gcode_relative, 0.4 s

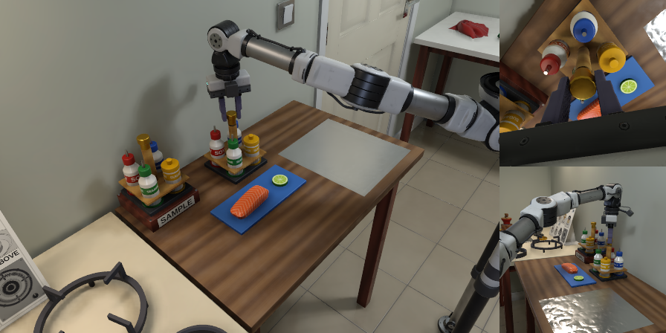R 849 283 179, 0 1 -100, -59 -80 0, 30. Base. Camera 207 989 735, 50 -61 -62, -79 -61 -5

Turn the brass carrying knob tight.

G91 G1 X0.0 Y0.0 Z0.0 A-0.5 B0.3 C-44.5 S21.4
